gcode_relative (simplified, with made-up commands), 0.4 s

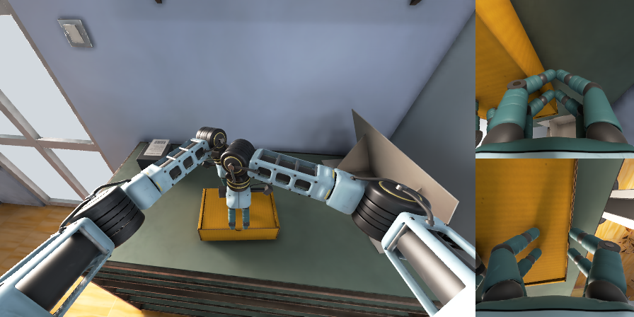R 444 -2 906, -12 -1 -99, -99 -2 12, 43, tips 19 -30 131, 19 29 131, -19 29 131, -19 -30 131. L 593 -1 887, 3 -35 -93, 96 -24 13, 0, tips 18 8 130, 19 -5 129, -19 -7 130, -19 6 130. Base. Head 0 42. Camera 138 0 1422, 74 0 -67, 0 -100 0

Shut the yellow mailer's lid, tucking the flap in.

T1 G91 G1 X0.5 Y0.0 Z16.5 A0.0 B0.0 C0.0 S11.4
T1 M100 (thumb) 0.0 16.6 -4.5
T1 M100 (index) 0.0 -23.6 -6.9
T1 M100 (middle) 0.0 -23.3 -6.9
T1 M100 (ring) 0.0 24.9 -7.1
T2 G91 G1 X6.9 Y5.6 Z16.6 A0.3 B0.1 C0.2 S10.8
T2 M100 (thumb) 0.0 9.5 1.6
T2 M100 (index) 0.0 -11.6 2.0
T2 M100 (middle) 0.0 -9.8 2.1
T2 M100 (ring) 0.0 10.7 1.9
